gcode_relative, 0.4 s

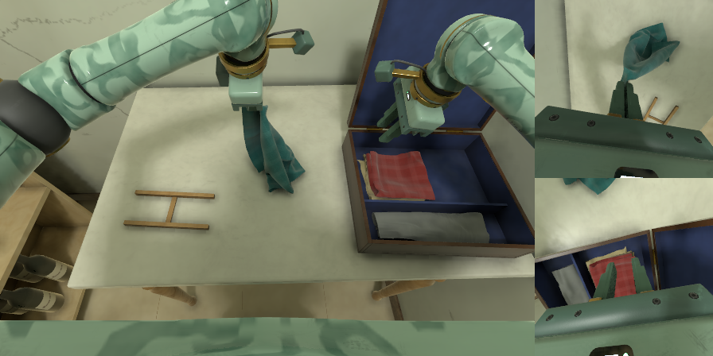R 503 -247 164, 20 15 -97, 98 -4 19, 26. L 513 29 228, 33 -2 -94, -94 0 -33, 2. Base. Head 0 58. Camera 132 0 567, 53 0 -85, 0 -100 0

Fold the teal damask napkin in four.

T1 G91 G1 X3.8 Y17.4 Z-4.4 A-1.4 B1.3 C0.2 S26.0
T2 G91 G1 X1.2 Y32.3 Z-35.1 A1.1 B3.8 C-0.3 S4.1
